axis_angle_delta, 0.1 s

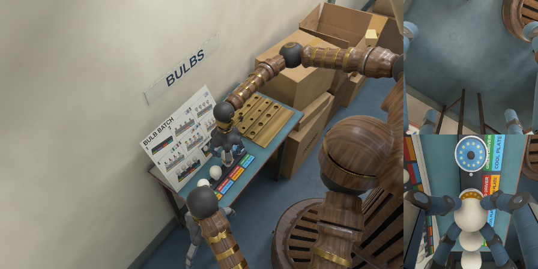R 556 175 123, 1 0 -100, -72 69 0, 47, tips 0 -33 178, 33 1 178, 0 34 178, -34 0 179. L 318 538 260, 0 0 -100, 0 -100 0, 195, tips 0 110 179, 110 0 179, 0 -110 179, -110 0 179. Base. Camera 52 723 1219, 48 -40 -78, -74 -66 -11

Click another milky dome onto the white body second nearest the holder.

right position: 0.0 -0.2 -0.8; gripper: 3.2; thumb: 0.0 2.2 -1.1; index: -3.4 -0.2 -1.9; middle: 0.2 -3.2 -1.8; ring: 3.5 0.0 -1.9
left position: 0.0 0.0 0.0
base: 0.0 0.0 0.0
